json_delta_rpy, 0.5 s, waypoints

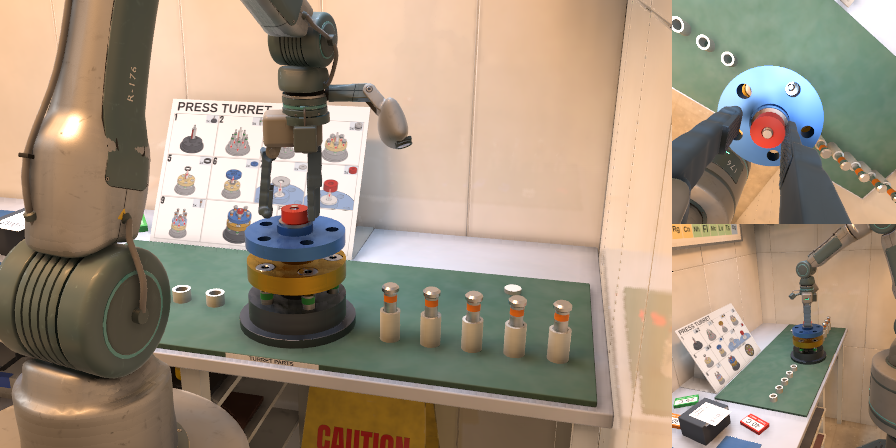R 489 52 191, 1 0 -100, 56 -83 0, 52. Base. Camera -405 -563 556, 80 50 -34, 53 -85 -1

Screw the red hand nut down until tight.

{"arm": {"position": {"x": 11.1, "y": 10.3, "z": 0.2}, "rotation": {"roll": -0.2, "pitch": 0.1, "yaw": 41.8}}, "base": {"forward": 0.1, "left": 0.0, "turn_left": 0.0}}
